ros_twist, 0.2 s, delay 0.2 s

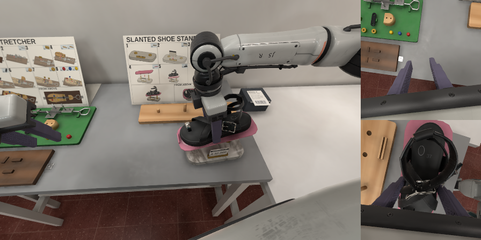R 405 -219 110, -3 -21 -98, -99 14 1, 83. L 458 240 179, 38 0 -93, 0 -100 0, 45. Head -18 48. Camera 145 -24 492, 64 -21 -74, -31 -95 0

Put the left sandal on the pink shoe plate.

right_twist: {linear: {x: 0.000, y: 0.000, z: 0.000}, angular: {x: 0.00, y: 0.00, z: 0.00}}
right_gripper: {position: 0.104}
left_twist: {linear: {x: 0.000, y: 0.000, z: 0.000}, angular: {x: 0.00, y: 0.00, z: 0.00}}
left_gripper: {position: 0.045}
head: {pan: 0.00, tilt: 0.00}
